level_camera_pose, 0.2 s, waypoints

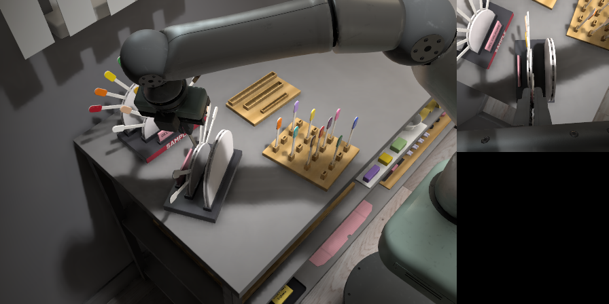R -103 563 547, 9 94 33, 97 0 -26, 3. Camera 793, -3 76 65, 100 4 0
R474641387509594533597500474003

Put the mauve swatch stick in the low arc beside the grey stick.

R471646385511594532595500470000
